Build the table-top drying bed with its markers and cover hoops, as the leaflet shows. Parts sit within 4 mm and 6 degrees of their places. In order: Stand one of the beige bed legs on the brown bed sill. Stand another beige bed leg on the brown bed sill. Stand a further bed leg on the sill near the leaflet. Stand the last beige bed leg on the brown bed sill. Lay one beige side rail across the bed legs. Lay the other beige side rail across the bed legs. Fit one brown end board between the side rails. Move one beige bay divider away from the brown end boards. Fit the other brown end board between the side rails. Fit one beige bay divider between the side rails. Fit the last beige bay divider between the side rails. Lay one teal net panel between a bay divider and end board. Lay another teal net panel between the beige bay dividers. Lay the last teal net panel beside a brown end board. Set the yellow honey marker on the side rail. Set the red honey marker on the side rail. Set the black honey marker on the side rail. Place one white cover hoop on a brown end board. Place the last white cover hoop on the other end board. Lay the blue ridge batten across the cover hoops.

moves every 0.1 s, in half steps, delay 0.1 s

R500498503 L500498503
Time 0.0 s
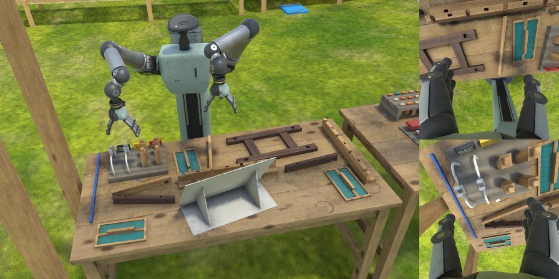C536 R377748612500600500600500498126t500425645i523574647m500574647r477574647e362671686 L499736635500600501400500502126t500576645i523426647m500426647r477426647e541656699

R496502509498494499500t500503500i500496500m500496500r500496500 L496508502500494500500t500496500i500504500m500504500r500504500
R488508521496484495500t500507500i500493500m500493500r500493500 L490522500500484500500t500493500i500507500m500507500r500507500
R476516534492468490500t500510500i500490500m500490500r500490500 L481542499500472500500t500490500i500510500m500510500r500510500
R467524547489454485500t500511500i500490500m500490500r500490500 L472560498500460500500t500489500i500510500m500510500r500510500
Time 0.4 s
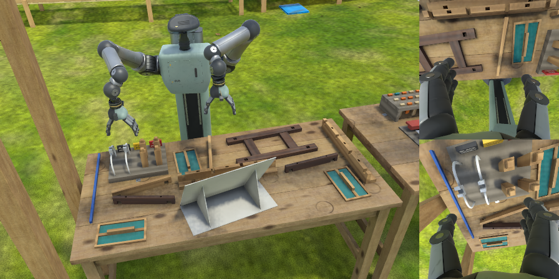C536 R376750614502600498600498507121t500429646i523568647m500568647r477568647e357671688 L497739635500600501400500494121t500571645i523432647m500432647r477432647e541658698

R461530558483444483500t500509499i500490499m500490499r500490499 L467576494498450499500t500491500i500511500m500511500r500511500
R457534568480436483500t500507499i500490499m500490499r500490499e380548580 L463586493498442499500t500492500i500511500m500511500r500511500
R455536571477432484500t500506500i500489500m500489500r500489500e381572582 L465584495500446500500t500494500i500511500m500511500r500511500
R456536569473432483500t500506500i500489500m500489500r500489500e389590588 L470572494499454502500t500494500i500511500m500511500r500511500
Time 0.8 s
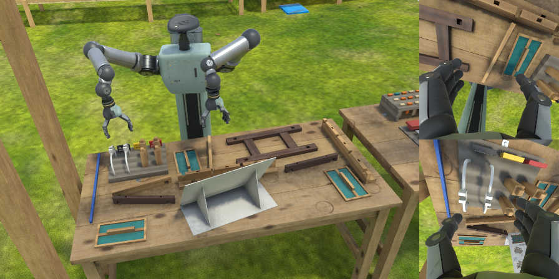C536 R367757627517598489586490550097t500440645i523555646m500555646r477555646e333676703 L490756633501600501410501457097t500560646i523445647m500445647r477445647e541666688

R456536569469434485500t500507500i500489500m500489500r500489500e404600594 L478550497497464500500t500493500i500511500m500511500r500511500
R458536570466436489500t500509500i500488500m500488500r500488500e422604597 L487530501499478502500t500492499i500511500m500511500r500511500
R456536572464436492500t500509500i500488500m500488500r500488500e436608602 L496516502500488500500t500491499i500511500m500511500r500511500
R459534569463438493500t500510500i500490500m500490500r500490500e453614594 Lt500491500i500511500m500511500r500511500
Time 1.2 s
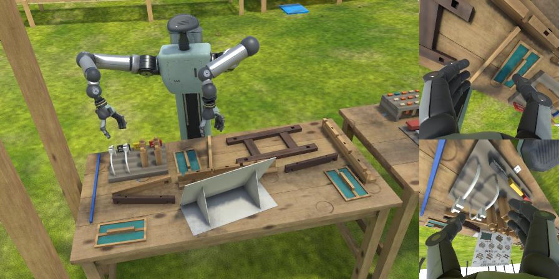C536 R358765641535591479551501586077t500447645i523542647m500542647r477542647e312698725 L485766632500600501422500438077t500553645i523458647m500458647r477458647e540673682

R463534562463444493500t500510500i500495500m500495500r500495500 Lt500490500i500505500m500505500r500505500
R466528555466454496500t500510500i500496500m500496500r500496500 Lt500490500i500504500m500504500r500504500
R477520540474466499500t500510499i500498500m500498500r500498500 Lt500490500
R487512525483478500500t500501500i500499500m500499500r500499500 Lt500499500i500501500m500501500r500501500
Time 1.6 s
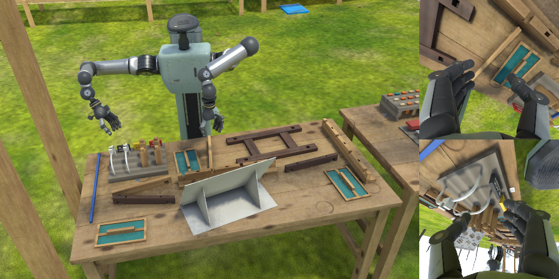C536 R350771654547583471517524596059t500458645i523534647m500534647r477534647e305721745 L485767632501600501422501437059t500542645i523465647m500465647r477465647e539673681

R495506514493490500500t500508499i500494499m500494499r500494499 Lt500492499i500506499m500506499r500506499
R498500506497496500500t500502500i500499500m500499500r500499500 Lt500498500i500501500m500501500r500501500
Rt500505500 Lt500495500
Rt500509499i500497500m500497500r500497500
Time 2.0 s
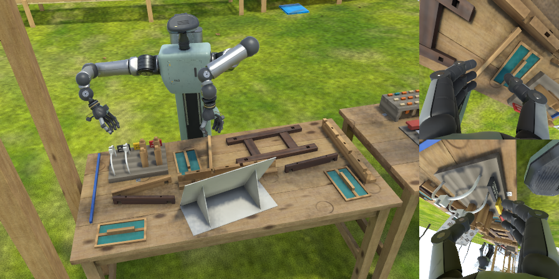C536 R348773656549581470509530595050t500463645i523531646m500531646r477531646e304726750 L486767632501600501422501437051t500537645i523468647m500468647r477468647e539673681

Rt500502500i500501500m500501500r500501500 Li500499500m500499500r500499500
hold
hold
R503496502 L503498502
Ri500501500m500501500r500501500
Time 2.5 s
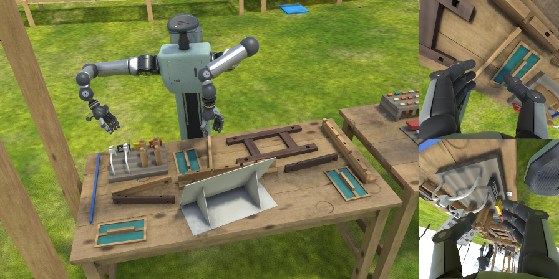C536 R348773656549582470509530595048t500466645i523532646m500532646r477532646e304726750 L485767632501600501422501437050t500535645i523467647m500467647r477467647e539673681

R503496502 L502498504
L502498504
hold
R502496504
R502492504 L502492501
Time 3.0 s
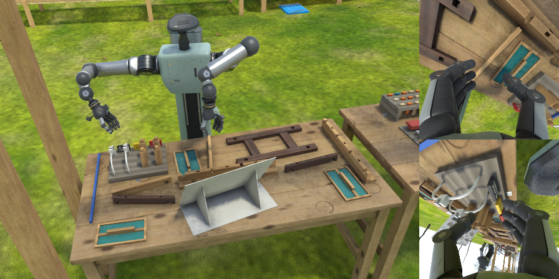C536 R348772656549582470509530595049t500466645i523533646m500533646r477533646e304726750 L486767633501600501422501437050t500535645i523467647m500467647r477467647e539673681

R503482502e500478497 L502482501e497484500
R502470501e500464497 L502472501e498470499
R503462502e501456496 L502464504e500462497
R502454501e501454496 L502456504e498458499
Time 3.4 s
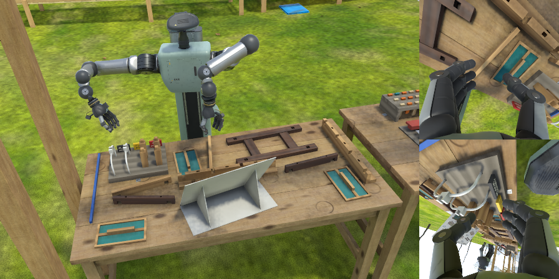C536 R349769656549582470509529595049t500466645i523533646m500533646r477533646e304722750 L486763632501600500422501437050t500535645i523467647m500467647r477467647e539670682

R500446503e499450494 L503446502e497454500
R502444504e499450494 L502446501e497454500
R503448502e499452494 L502450501e497454500
R502452501e501452496 L502454501e497456500
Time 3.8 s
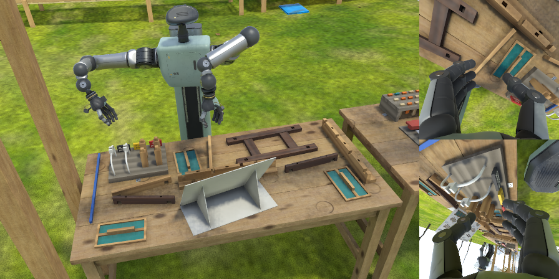C536 R348758656549582470509529595049t500466645i523533646m500533646r477533646e304712750 L486752633501600500422501437050t500535645i523467647m500467647r477467647e539660682

R502458501e500456497 L503460502e498462499
R503462502e501460496 L502462504e500464497
R503458502500500500500e501458496 L500458503e500460497
R500456503e500454497 L502456501e497458498
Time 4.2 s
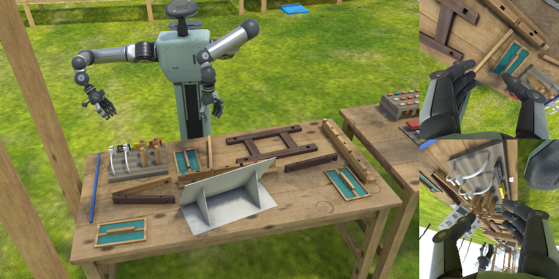C536 R349749656549582470509529595049t500466645i523533646m500533646r477533646e304703750 L486743633501600501422501437050t500535645i523467647m500467647r477467647e539651682

R500456503e500454497 L502456501e498458499
R503456502e500454497 L502456504e498460499
R503454502e500454497 L502456504e498460499
R503458502e501456496 L503458502e498460499
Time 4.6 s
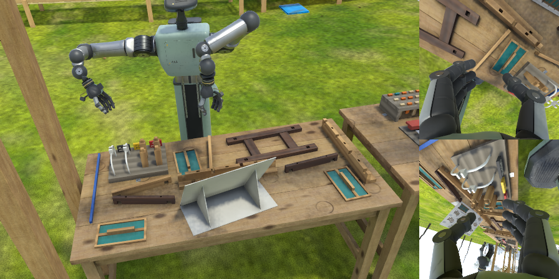C536 R348739656549582470509529595049t500466645i523533646m500533646r477533646e304694750 L486734633501600501422501437050t500535645i523467647m500467647r477467647e539641682

R502458501e501458496 L502460501e497460498
R502460501e500458497 L502462501e497462498
R502458504e500458497 L502460501e497462498
R502458504e500458497 L503458502e498460499
